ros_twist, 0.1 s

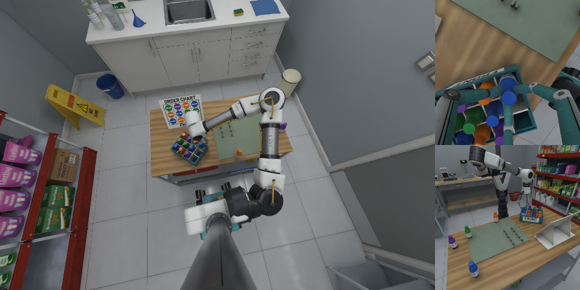R 456 4 938, -1 -2 -100, -100 7 1, 20, tips 0 -14 199, 16 9 199, -14 9 199. Base. Camera 64 -19 1853, 36 -9 -93, -24 -97 0

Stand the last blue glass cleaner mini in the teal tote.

twist: {linear: {x: -0.003, y: 0.002, z: -0.056}, angular: {x: 0.00, y: 0.00, z: 0.00}}
gripper: {position: 0.005}
thumb: {thumb_x: 0.000, thumb_y: 0.000, thumb_z: 0.000}
index: {index_x: 0.000, index_y: 0.000, index_z: 0.000}
middle: {middle_x: 0.000, middle_y: 0.000, middle_z: 0.000}
cmd_vel: {linear: {x: 0.000, y: 0.000}, angular: {z: 0.00}}
